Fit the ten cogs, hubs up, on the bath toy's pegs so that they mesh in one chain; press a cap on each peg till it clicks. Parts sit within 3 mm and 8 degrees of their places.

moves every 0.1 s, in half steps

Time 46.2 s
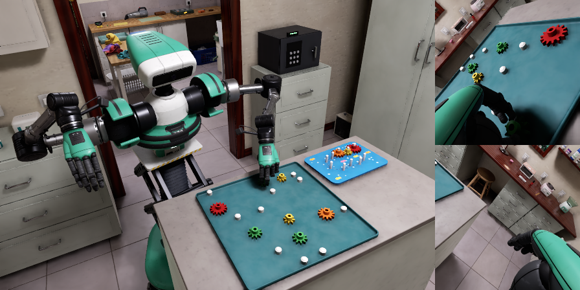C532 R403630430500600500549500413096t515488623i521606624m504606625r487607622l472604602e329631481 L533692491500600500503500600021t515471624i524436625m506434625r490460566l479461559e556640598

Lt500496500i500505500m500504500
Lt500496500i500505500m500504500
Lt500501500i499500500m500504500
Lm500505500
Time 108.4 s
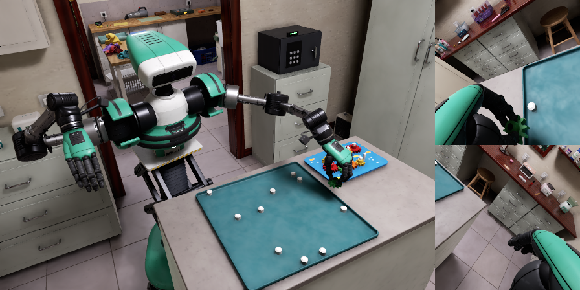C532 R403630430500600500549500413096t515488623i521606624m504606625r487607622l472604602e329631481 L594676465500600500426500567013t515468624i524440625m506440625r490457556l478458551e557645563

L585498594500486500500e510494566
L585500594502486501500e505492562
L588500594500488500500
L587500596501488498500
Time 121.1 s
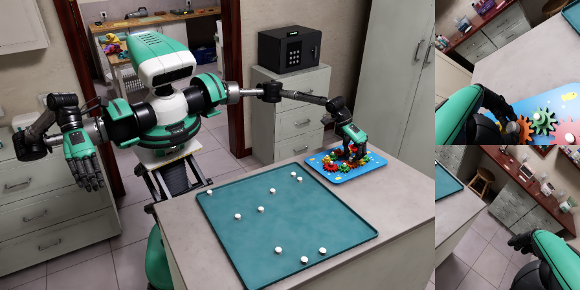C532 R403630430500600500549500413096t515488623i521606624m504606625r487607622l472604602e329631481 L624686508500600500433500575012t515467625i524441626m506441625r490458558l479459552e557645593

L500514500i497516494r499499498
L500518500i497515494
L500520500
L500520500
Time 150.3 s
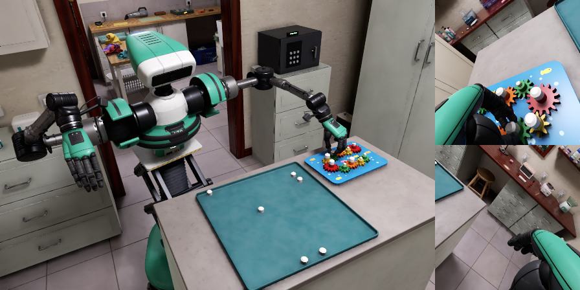C532 R403630430500600500549499413096t515488623i521606624m504606625r487607622l472604602e329631481 L610687522501600500428501570011t515468624i524442626m506443625r490457557l478458552e550635612

L502520501
L502518501
L502510501
L502500501
L500496500
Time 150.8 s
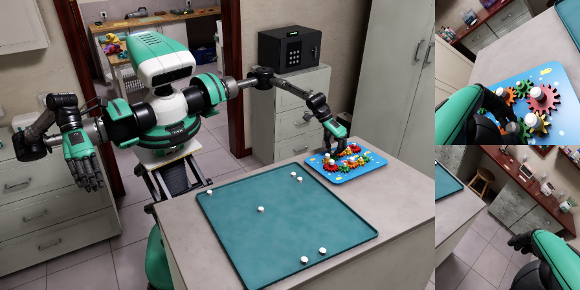C532 R403630430500600500549500413096t515488623i521606624m504606625r487607622l472604602e329631481 L610686522501600500428500570011t515468624i524442626m506443625r490457556l478458551e550635612

L500494500
hold
L500494500
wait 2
L500496500t502485495i499508497m500506497
L500498500t500499500i500501500m500501500
L500496500t500501500i500499500m500499500
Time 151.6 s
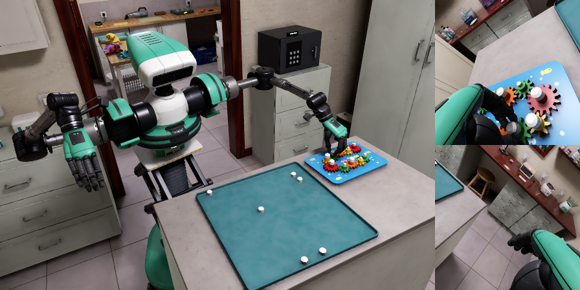C532 R403629430500600500549500413096t515488623i521606624m504606625r487607622l472604602e329631481 L610686522500600500428500570013t515469625i524442626m506442625r490457556l478458551e550635612

L499490502t500501500i499498500m500498500
L499476502t500501499i499498499m500498499
L496464499500502500500t500502500i500498500m500497500
L481462492500512500500t500507500i500491500m500491500r500502503l501502502
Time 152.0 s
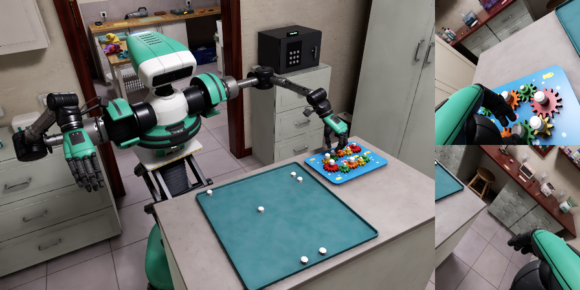C532 R403630430500600500549500413096t515488623i521606624m504606625r487607622l472604602e329631481 L610682522500600500429500570017t515471624i523439626m506439625r490457556l478458551e550634613

L464468485500526500500t500509500i500488500m500488500r500501503l500501502
L452478478502534501500t500506500m500491500r500502506l501502505
L447486475502536501500r500501504
L447490475500536500500i500499500r500500504
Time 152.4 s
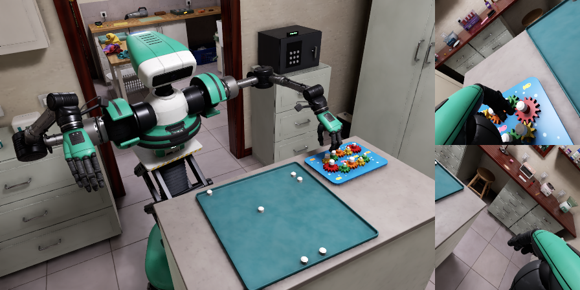C532 R403630430500600500549500413096t515488623i521606624m504606625r487607622l472604602e329631481 L601676518500600501445500584037t515479625i523427626m506428625r490459562l479461556e549633613

L447494475499538502500r500500502l500500502
L449496476499538502500r500500502
L447498475500538500500t500499500r500500502l500500502
L447500475500536500500r500500502
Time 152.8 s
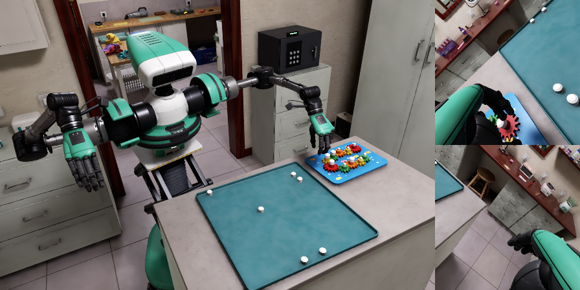C532 R403630430500600500549500413096t515488623i521606624m504606625r487607622l472604602e329631481 L588675512501600500473500596036t515479625i523427626m506428625r490459565l478461559e550634612

L447500475499536502500r500501501
L449500476500536503500
L449502476500538500500
L449508476500538500500
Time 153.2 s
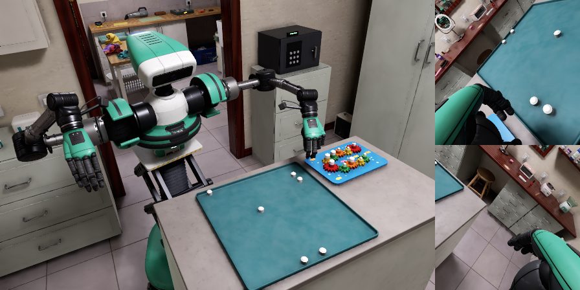C532 R403630430500600500549500413096t515488623i521606624m504606625r487607622l472604602e329631481 L579676507500600500496500600036t515479625i523427626m506428625r490460566l478461559e551636610

L447516475500536500500
L447526475500536500500e511510478
L450538477500534500500
L461544482499528502500
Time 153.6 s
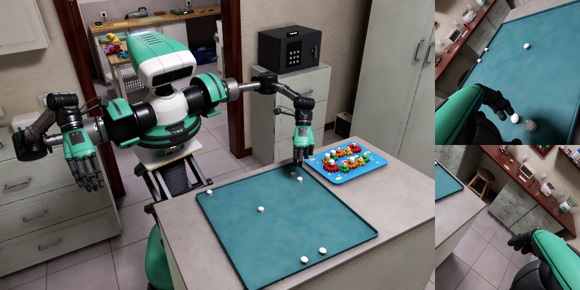C532 R403630430500600500549500413096t515488623i521606624m504606625r487607622l472604602e329631481 L568681502501600500522500597036t515479625i523427626m506428625r490460566l478461559e553638605

L474550489500518503500
L487538494500510500500
L495524497
hold
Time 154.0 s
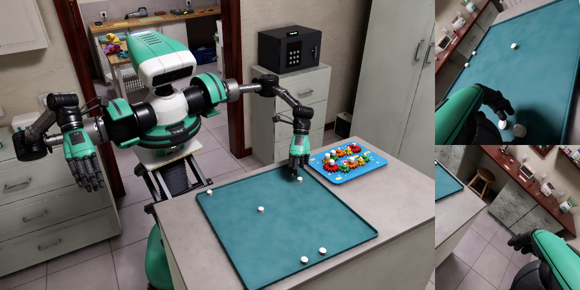C532 R403630430500600500549500413096t515488623i521606624m504606625r487607622l472604602e329631481 L564689500500600500531500595036t515479625i523427626m506428625r490460566l478461559e554641603

hold
L499500502
hold
L500502500t500497500i500504500m500503500
L503516500t500495500i500506500m500505500
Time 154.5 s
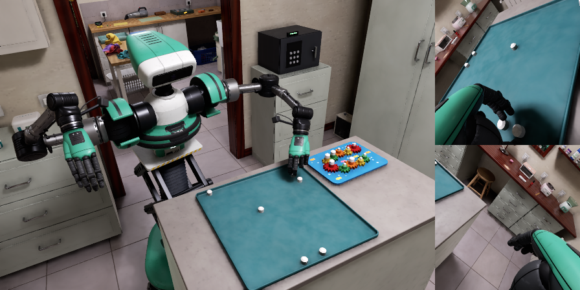C532 R403630430500600500549500413096t515488623i521606624m504606625r487607622l472604602e329631481 L564690500500600500531500595035t515478625i523428626m506428625r490460566l478461559e554641603

L503530500t500495500i500506500m500505500
L500528500t500495500i500507500m500505500
L500516500t500495500i500506500m500505500
L500506500t500495500i500507500m500505500
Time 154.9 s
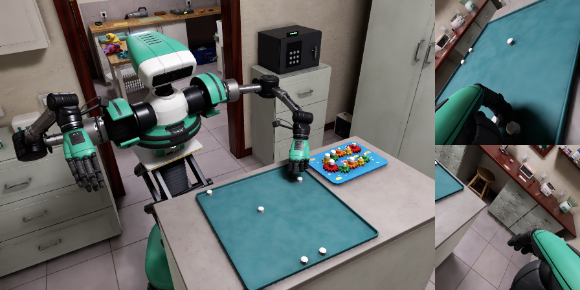C532 R403630430500600500549500413096t515488623i521606624m504606625r487607622l472604602e329631481 L564695500500600500531500595020t515471625i524437626m506435625r490460566l478461559e554642603

Lt500496500i500507500m500505500
Lt499500500i500503500m500505500
Li500501499m500505500
Lm500503500
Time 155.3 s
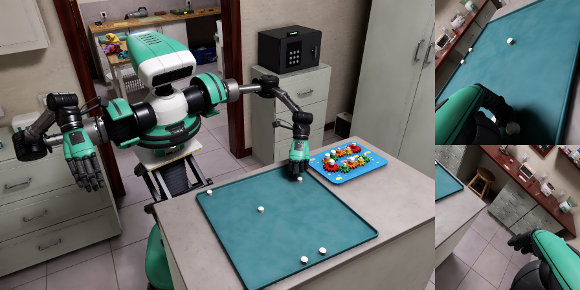C532 R403630430500600500549500413096t515488623i521606624m504606625r487607622l472604602e329631481 L564695500500600500531500595015t515471625i524441626m506441626r490460566l478461559e554642603

L500500500t501492498i499506499m500501499
Lt501491498r500500497l501500498
Lt501493499
Lt501493499m500502499r500500497l501500497
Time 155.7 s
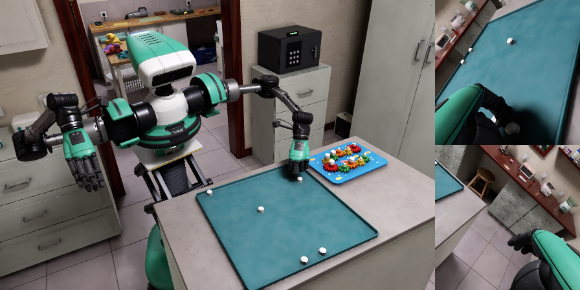C532 R403630430500600500549500413096t515488623i521606624m504606625r487607622l472604602e329631481 L564695500500600500531500595014t514470625i524442627m506441625r490460563l479461557e554642603

L500494500t501493498r500500497
L500486500r500499498l500499498
L503472502500498500500i499505498r500499498
L508456506500496500500t502493498l500499499
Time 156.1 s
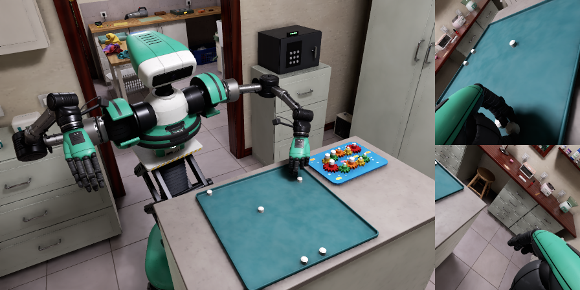C532 R403630430500600500549500413096t515488623i521606624m504606625r487607622l472604602e329631481 L565692500500600500531500595013t514470624i524442626m506441625r490459561l479460555e554641603

L524442515500488500500r500499498
L541434522500478500500t502492498l500500499
L557440530499470502500
L565454536502468501500i499506498
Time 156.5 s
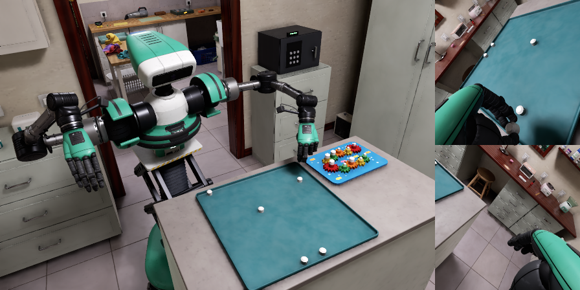C532 R403630430500600500549500413096t515488623i521606624m504606625r487607622l472604602e329631481 L574679505500600500514500599013t515469624i524442626m506441625r490459559l478460554e552638607

L569472537502466501500m500503498
L568484536500464500500
L568494536500464500500m500503499r500499499l500499499
L569498537500464500500
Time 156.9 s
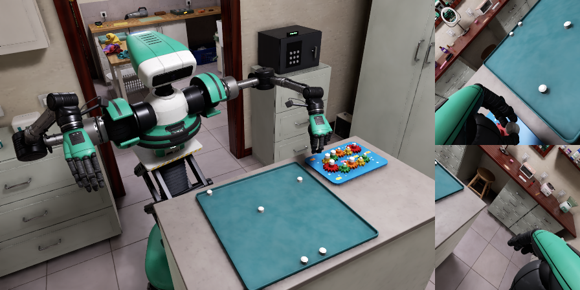C532 R403630430500600500549500413096t515488623i521606624m504606625r487607622l472604602e329631481 L587676512499600500491500600013t515469624i524442626m506441625r490458559l478459553e551635611

L568500539500464500500
L568500539501464498500t502491498
L568500536501464498500
L568502536501464498500
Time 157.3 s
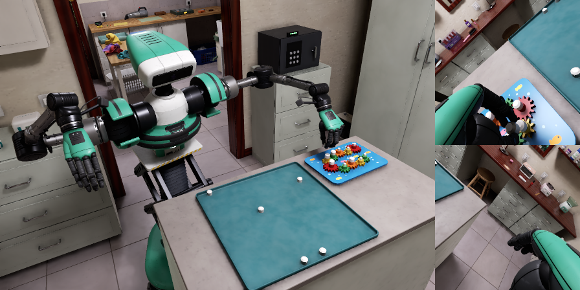C532 R403630430500600500549500413096t515488623i521606624m504606625r487607622l472604602e329631481 L601676520499600500466500594013t515469624i524442626m506441625r490458558l478459553e549633613

L568506536498466499500
L566510535498466499500
L557514530500470500500
L544520524501476498500
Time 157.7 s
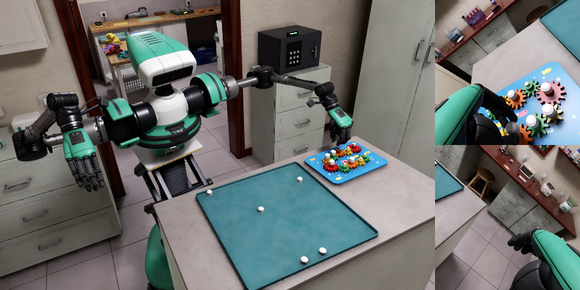C532 R403630430500600500549500413096t515488623i521606624m504606625r487607622l472604602e329631481 L616678528499600500443500582013t515469624i524442626m506441625r490458558l478459553e549634613

L528520515501486498500
L514516508501494498500
hold
hold
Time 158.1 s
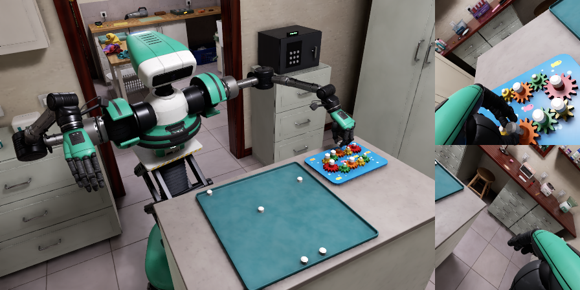C532 R403630430500600500549500413096t515488623i521606624m504606625r487607622l472604602e329631481 L619681529500600500439500579013t515469624i524442626m506441625r490458558l478459553e550634613

hold
hold
L500508500
L500516500
L497518500
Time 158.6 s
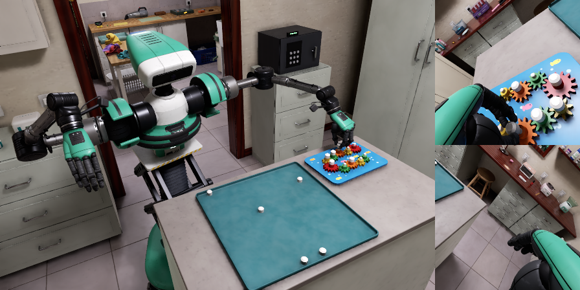C532 R403630430500600500549500413096t515488623i521606624m504606625r487607622l472604602e329631481 L619683529500600500439500579013t515469624i524442626m506441625r490458558l478459553e550634613

L497514500
L500512500
L500510500
L500506500
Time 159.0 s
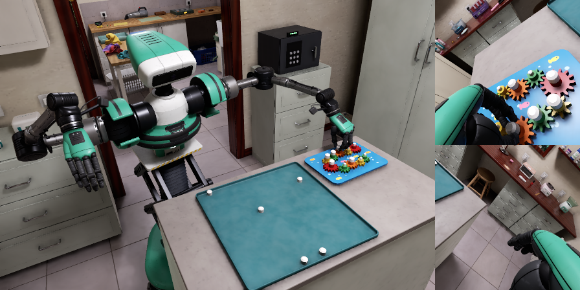C532 R403630430500600500549500413096t515488623i521606624m504606625r487607622l472604602e329631481 L618686529500600500439500579013t515469624i524442626m506441625r490458558l478459553e550634613

hold
L500500500
hold
Lt503488497i499507498m500504498
L500502500t504480494i498511496m500508496
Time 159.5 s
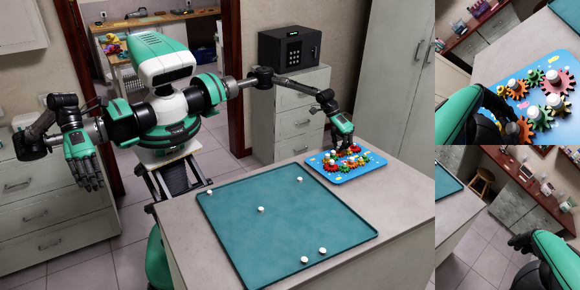C532 R403630430500600500549500413096t515488623i521606624m504606625r487607622l472604602e329631481 L618686529500600500439500579012t515469624i525442626m506441625r490458558l478459553e550634613

L499506502t505472489i497516494m499512494r499500499
L499510502l500500499
L500516500r500499498
L500518500i495515494l500500499
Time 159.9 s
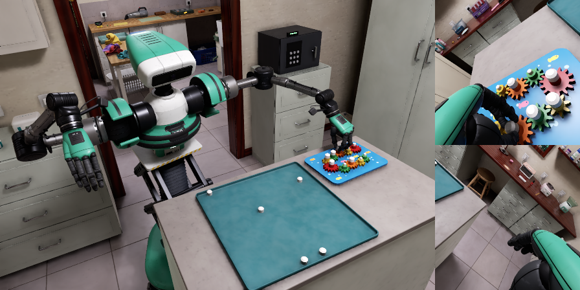C532 R403630430500600500549499413096t515488623i521606624m504606625r487607622l472604602e329631481 L618687529501600500439501579010t515467624i526443626m505442624r490457557l478459552e550634613

L500520500
hold
hold
L503508500
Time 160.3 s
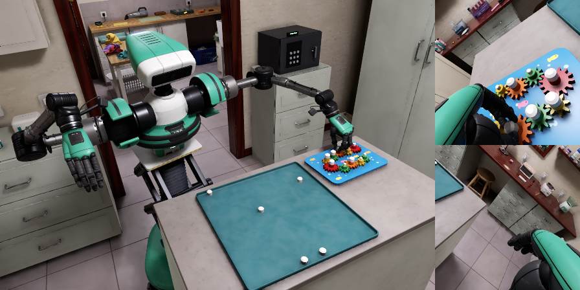C532 R403630430500600500549500413096t515488623i521606624m504606625r487607622l472604602e329631481 L618687529501600500439501579010t515467624i524443626m505442624r490457556l478459551e550634613

L502500501
L502496501
L501492498
hold
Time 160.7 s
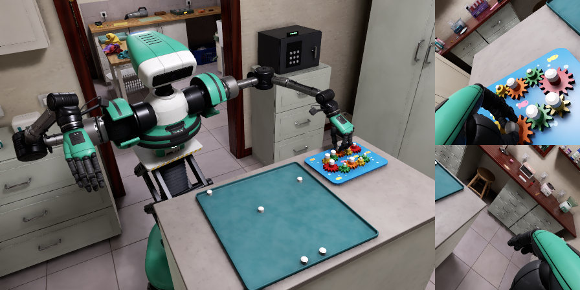C532 R403630430500600500549500413096t515488623i521606624m504606625r487607622l472604602e329631481 L618686529500600501439500579010t515467624i524443626m505442624r490457556l478459551e550634613

hold
L500494500
hold
Lt502480493i497512495m500509496
L500498500t501493498i499504499m500503499
Lt500501500i500499500m500499500
L499496502t500501500i500499500m500499500
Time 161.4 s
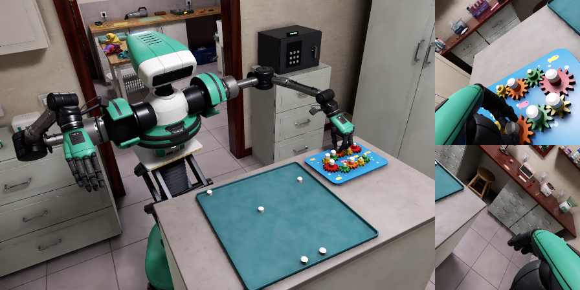C532 R403630430500600500549500413096t515488623i521606624m504606625r487607622l472604602e329631481 L618686529500600500439500579014t515470624i525441626m505440625r490457556l478459551e550634613

L499490502t500501500i500498500m500498500
L499476502t500501500i500498500m500498500
L497464498t500505499i500494499m500495499r500501501l500501501
L480460483500510500500t500510500i499488499m501489500r500500503l501501504
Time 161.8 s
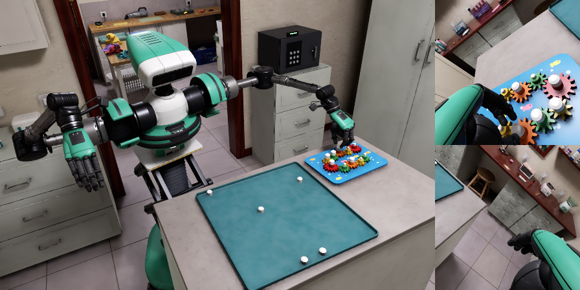C532 R403630430500600500549500413096t515488623i521606624m504606625r487607622l472604602e329631481 L618681529500600500439500579022t515473624i525436626m505436624r490457557l478459552e550634613

L455464466500520500500t500508500r500502505l501501503
L434474451502528501500r500501503l501502503
L423482443502534501500t500501500r500503504l501502503
L416492438500536500500r500502504
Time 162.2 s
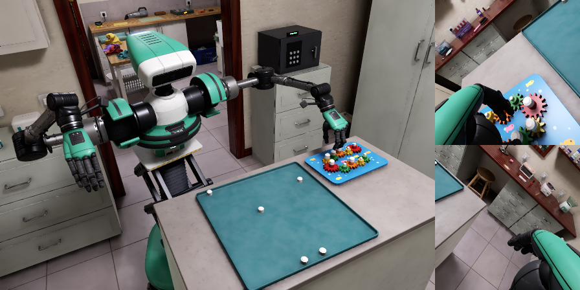C532 R403630430500600500549500413096t515488623i521606624m504606625r487607622l472604602e329631481 L604676518500600501458499591036t515479624i524428625m506428625r490460562l479462557e550634612

L413496439499538502500
L411500442499538502500r500500502l500500501
L410500444500538500500
L409500445500536500500r500499501l500499501e512510476
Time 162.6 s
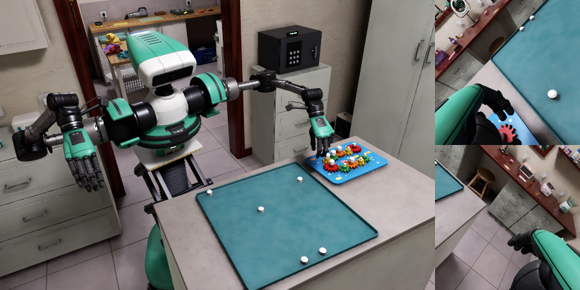C532 R403630430500600500549500413096t515488623i521606624m504606625r487607622l472604602e329631481 L585676506501600501484500599036t515479624i524428625m506428625r490460565l479462558e552637608

L407498449499536502500r500499501e511508474
L404498452499536502500l500499501
L401502457502538501500
L398502460500538500500l500500501
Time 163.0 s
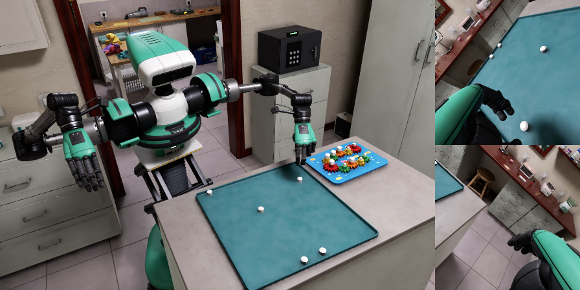C532 R403630430500600500549500413096t515488623i521606624m504606625r487607622l472604602e329631481 L565676496500600501511499599036t515479624i524428625m506428625r490460566l479461559e554639602

L396500460499536502500
L392498465499536502500
L390498469500536500500
L388500472500536500500e510514455
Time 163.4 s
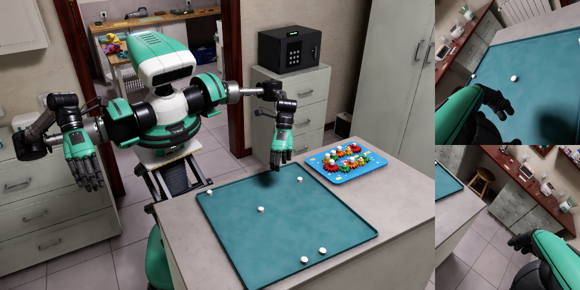C532 R403630430500600500549500413096t515488623i521606624m504606625r487607622l472604602e329631481 L545675490500600500533500594036t515479624i524428625m506428625r490460566l479461560e556644594

L384500474500538500500e509510445
L380498479499538502500e506518443
L378500482500536503500e503522436
L377500484502536501500e501520430
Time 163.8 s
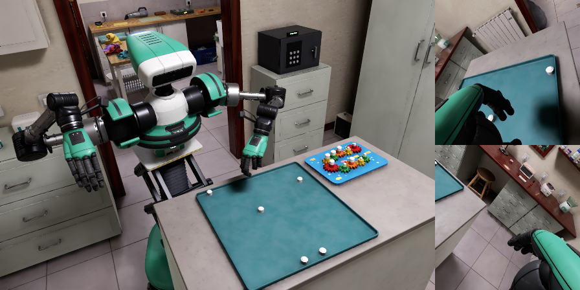C532 R403630430500600500549500413096t515488623i521606624m504606625r487607622l472604602e329631481 L517676485500600500560500580036t515479624i524428625m506428625r490460566l479461560e558647582

L376500485500536500500
L374506487499536502500
L379512488499536502500
L394528491500530500500
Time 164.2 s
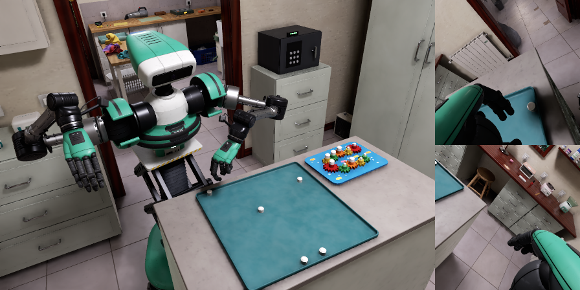C532 R403630430500600500549500413096t515488623i521606624m504606625r487607622l472604602e329631481 L491677482500600500579500562036t515479624i524428625m506428625r490460566l479461560e556652564

L414540493500524500500
L442548496499516502500
L465546497499510502500
L484538501e497512498
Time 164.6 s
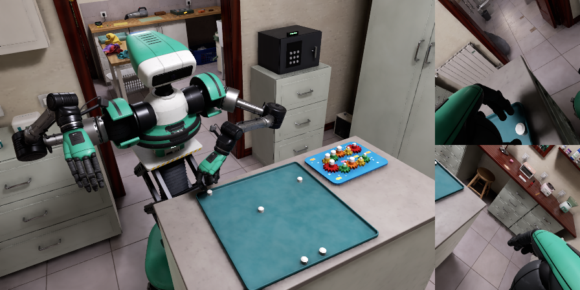C532 R403630430500600500549500413096t515488623i521606624m504606625r487607622l472604602e329631481 L480687481500600500585500553036t515479624i524428625m506428625r490460566l479461560e552657556

L494524501
L500512500
L500502500
hold
hold
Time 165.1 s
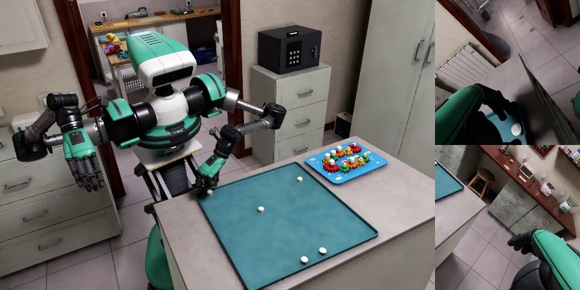C532 R403630430500600500549500413096t515488623i521606624m504606625r487607622l472604602e329631481 L480689481500600500585500553036t515479624i524428625m506428625r490460566l479461560e552658556

L498516499t500495500i500505500m501505500
L498530496
L498528496i500505500m500505500
L498516499t500496500i500505500m500505500
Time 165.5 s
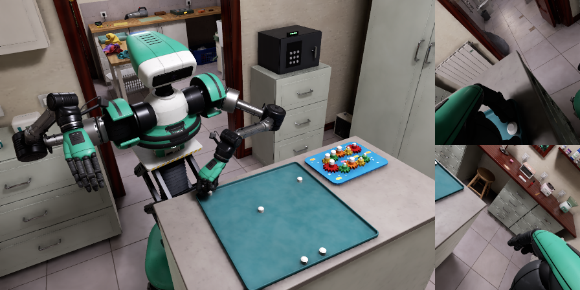C532 R403630430500600500549500413096t515488623i521606624m504606625r487607622l472604602e329631481 L479694481500600500585500553027t515474624i524432625m507433625r490460566l479461560e552660556

Li500505500m500505500
Lt500496500i500506500m500505500
Lt500496500i500506500m500505500
Lt500496500i500506500m500505500
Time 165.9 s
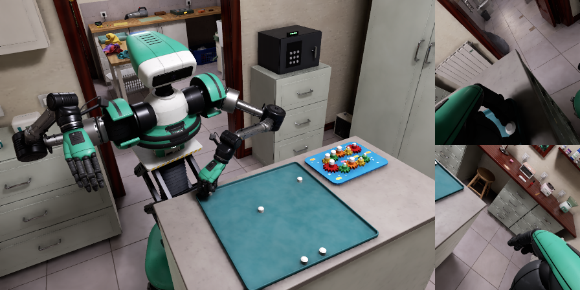C532 R403630430500600500549500413096t515488623i521606624m504606625r487607622l472604602e329631481 L479695481500600500585500553018t515471624i524438626m506438625r490460566l479461560e552660557

L502500501500502500500t500501500i500507499m500502500
Lt500499500i500504499
Lt500494499m500502499l500500499
Lt501490498i499503499m500503499r500500497l501500497
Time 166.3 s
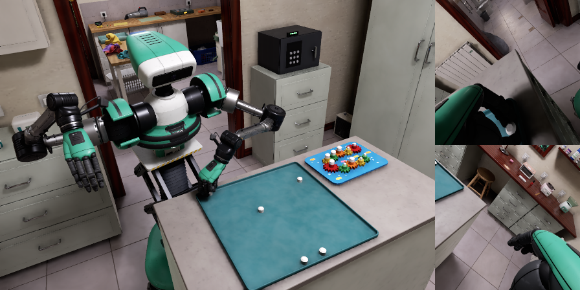C532 R403630430500600500549500413096t515488623i521606624m504606625r487607622l472604602e329631481 L479695481500600500585500553015t515471625i524441626m507441625r490460566l478461560e552660557

hold
L499494502i499506498m499505498r500500497l501499497
L499486502t500494499i499505499m499504499r500500497l500500498
L503468502500498500500l500500498
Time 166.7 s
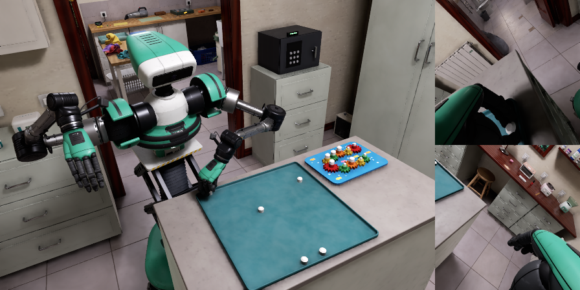C532 R403630430500600500549500413096t515488623i521606624m504606625r487607622l472604602e329631481 L480694481500600500585500553013t515469625i524441626m506441625r491460562l479460556e552660557

L512452504500496500500m500503499r499499498l500499498
L536436508500490500500t500493498
L561430514500482500500i500503499
L593438521500472500500
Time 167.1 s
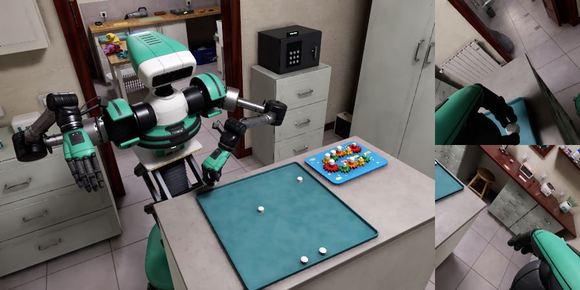C532 R403630430500600500549500413096t515488623i521606624m504606625r487607622l472604602e329631481 L487682482500600500581500559013t515470625i524442626m506441626r490459560l479459554e555654561

L614456526500466500500t501492498i499504498r500499499e523460592
L624476529500464500500i499505498m500504498
L626490530500462500500t501491498r500499498l500500499
L626500533502462501500t500492498i499504499
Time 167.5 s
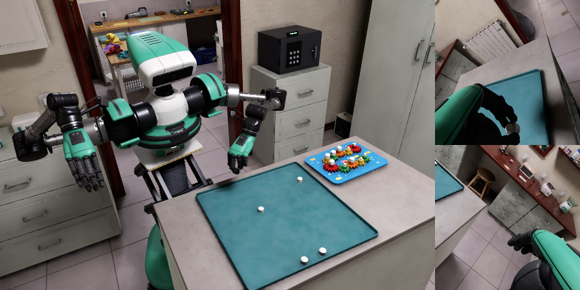C532 R403630430500600500549500413096t515488623i521606624m504606625r487607622l472604602e329631481 L508675487500600499566501575013t515469625i524442626m506441626r490458559l479459554e558647581

L625500532503462500500t500494498i499503499m500503499
L623500533501462498500r500500501
L622500535501462498500t500493498l501500501
L621500537500462500500
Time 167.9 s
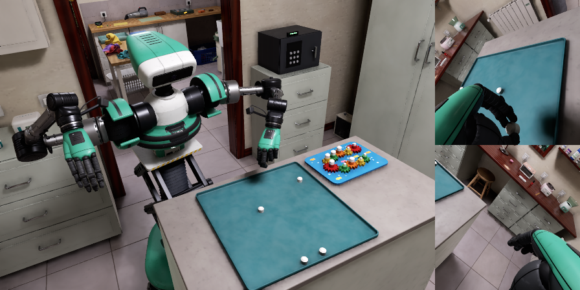C532 R403630430500600500549500413096t515488623i521606624m504606625r487607622l472604602e329631481 L537676495500600500539500592013t515470624i524441626m506441626r490458559l479459553e555642599

L619498535500462500500
L618500537501462498500
L617500539501462498500
L616500540500462500500
